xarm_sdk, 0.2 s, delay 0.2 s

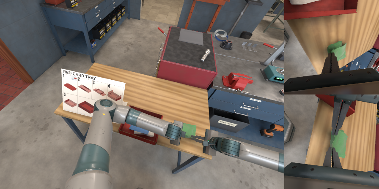R 581 -116 841, 40 34 -85, 90 5 44, 4. L 580 -32 842, 42 -38 -83, 90 4 44, 2. Base. Camera 167 178 1650, 62 12 -78, 29 -95 8
right.set_servo_cartesian([581.3, -115.8, 841.1, 152.7, -16.6, 101.6])
right.set_gripper_position(24)
left.set_servo_cartesian([579.6, -32.2, 841.6, 152.2, 21.0, 82.2])
left.set_gripper_position(16)
base.move(0.0, 0.0, 0.0)

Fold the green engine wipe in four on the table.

right.set_servo_cartesian([564.5, -115.6, 823.9, 148.6, -16.0, 102.8])
right.set_gripper_position(36)
left.set_servo_cartesian([562.2, -32.9, 823.4, 147.9, 20.1, 80.7])
left.set_gripper_position(37)
base.move(-0.1, 0.0, 0.0)
